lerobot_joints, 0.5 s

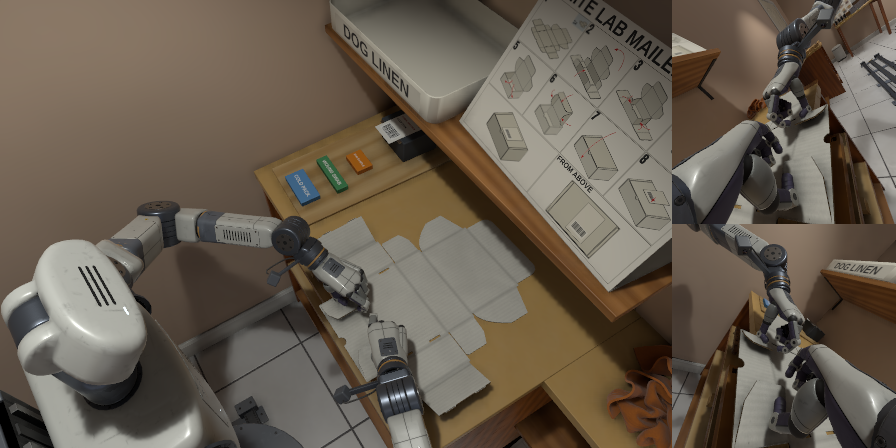R joints 47 52 -73 120 49 -27 11, 466 -49 822, 20 33 -92, 48 79 39, 18, tips 17 24 107, 17 70 107, 6 43 74, -10 40 66, -22 39 60. L joints 36 45 -54 110 83 -41 -33, 478 46 820, 11 -37 -92, -28 88 -38, 18, tips 17 -24 107, 17 -70 107, 6 -43 74, -10 -40 66, -22 -39 60. Torso joints 638. Base. Camera 189 -404 1894, 30 50 -81, 79 -60 -8
{"right_j1.pos": 46.7, "right_j2.pos": 52.5, "right_j3.pos": -72.8, "right_j4.pos": 119.7, "right_j5.pos": 49.4, "right_j6.pos": -27.5, "right_j7.pos": 11.3, "right_grip.pos": 19, "right_thumb_x.pos": 17.1, "right_thumb_y.pos": 23.8, "right_thumb_z.pos": 107.3, "right_index_x.pos": 17.0, "right_index_y.pos": 70.0, "right_index_z.pos": 107.5, "right_middle_x.pos": 6.0, "right_middle_y.pos": 43.5, "right_middle_z.pos": 74.1, "right_ring_x.pos": -9.9, "right_ring_y.pos": 40.0, "right_ring_z.pos": 66.3, "right_little_x.pos": -21.6, "right_little_y.pos": 39.2, "right_little_z.pos": 59.7, "left_j1.pos": 36.4, "left_j2.pos": 44.8, "left_j3.pos": -53.8, "left_j4.pos": 109.8, "left_j5.pos": 83.2, "left_j6.pos": -41.2, "left_j7.pos": -33.0, "left_grip.pos": 19, "left_thumb_x.pos": 16.6, "left_thumb_y.pos": -23.7, "left_thumb_z.pos": 106.7, "left_index_x.pos": 16.9, "left_index_y.pos": -70.2, "left_index_z.pos": 107.3, "left_middle_x.pos": 6.0, "left_middle_y.pos": -43.3, "left_middle_z.pos": 74.2, "left_ring_x.pos": -9.8, "left_ring_y.pos": -39.9, "left_ring_z.pos": 66.4, "left_little_x.pos": -21.5, "left_little_y.pos": -39.1, "left_little_z.pos": 59.8, "t1.pos": 638.2, "forward.pos": 0.0, "left.pos": 0.0, "turn_left.pos": 0.0}

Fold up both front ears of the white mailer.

{"right_j1.pos": 54.1, "right_j2.pos": 57.6, "right_j3.pos": -77.2, "right_j4.pos": 121.0, "right_j5.pos": 64.3, "right_j6.pos": -25.2, "right_j7.pos": 0.2, "right_grip.pos": 20, "right_thumb_x.pos": 16.8, "right_thumb_y.pos": 22.5, "right_thumb_z.pos": 107.0, "right_index_x.pos": 16.9, "right_index_y.pos": 70.9, "right_index_z.pos": 107.7, "right_middle_x.pos": 6.0, "right_middle_y.pos": 43.3, "right_middle_z.pos": 74.7, "right_ring_x.pos": -9.8, "right_ring_y.pos": 40.1, "right_ring_z.pos": 66.7, "right_little_x.pos": -20.5, "right_little_y.pos": 39.2, "right_little_z.pos": 59.7, "left_j1.pos": 38.5, "left_j2.pos": 47.3, "left_j3.pos": -51.6, "left_j4.pos": 109.8, "left_j5.pos": 91.7, "left_j6.pos": -45.9, "left_j7.pos": -39.4, "left_grip.pos": 20, "left_thumb_x.pos": 16.6, "left_thumb_y.pos": -23.6, "left_thumb_z.pos": 107.2, "left_index_x.pos": 16.9, "left_index_y.pos": -70.2, "left_index_z.pos": 107.2, "left_middle_x.pos": 6.0, "left_middle_y.pos": -43.3, "left_middle_z.pos": 74.3, "left_ring_x.pos": -9.9, "left_ring_y.pos": -40.0, "left_ring_z.pos": 66.6, "left_little_x.pos": -20.9, "left_little_y.pos": -39.2, "left_little_z.pos": 60.2, "t1.pos": 638.1, "forward.pos": 0.0, "left.pos": 0.0, "turn_left.pos": 0.0}
